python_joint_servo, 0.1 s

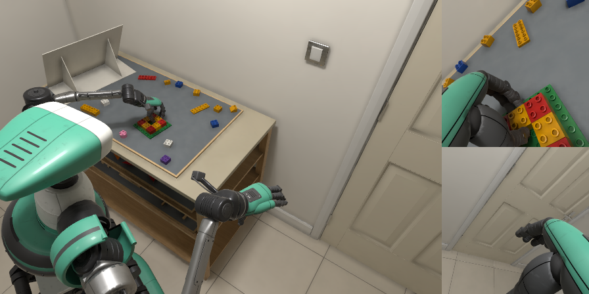R joints 135 92 -83 122 -96 78 -149, 468 -357 330, 27 0 -96, 96 1 27, 96, tips 15 -12 123, 21 106 124, 4 106 125, -13 107 122, -28 104 102. L joints 46 85 -40 108 60 -54 42, 537 421 37, 2 -1 -100, -98 -20 -2, 26, tips 16 -26 124, 23 -67 126, 6 -67 125, -10 -43 56, -22 -42 51. Torso joints 174. Base. Camera 100 -685 1071, 41 55 -73, 82 -57 2
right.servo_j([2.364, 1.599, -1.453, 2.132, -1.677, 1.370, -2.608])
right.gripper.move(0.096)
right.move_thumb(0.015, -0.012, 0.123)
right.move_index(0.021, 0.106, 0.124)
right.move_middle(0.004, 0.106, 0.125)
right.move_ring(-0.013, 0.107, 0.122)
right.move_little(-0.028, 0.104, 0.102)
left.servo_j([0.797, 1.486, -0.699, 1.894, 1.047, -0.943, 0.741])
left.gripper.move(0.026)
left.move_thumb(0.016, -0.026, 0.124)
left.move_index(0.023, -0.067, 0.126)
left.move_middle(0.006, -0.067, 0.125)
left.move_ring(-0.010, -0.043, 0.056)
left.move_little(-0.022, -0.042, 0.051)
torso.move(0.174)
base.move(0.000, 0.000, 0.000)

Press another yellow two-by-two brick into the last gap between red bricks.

right.servo_j([2.366, 1.597, -1.451, 2.131, -1.677, 1.372, -2.608])
left.servo_j([0.797, 1.487, -0.699, 1.895, 1.051, -0.949, 0.740])
left.gripper.move(0.012)
left.move_thumb(0.016, -0.029, 0.123)
left.move_index(0.023, -0.065, 0.125)
left.move_middle(0.006, -0.066, 0.124)
left.move_ring(-0.010, -0.043, 0.055)
left.move_little(-0.021, -0.042, 0.051)
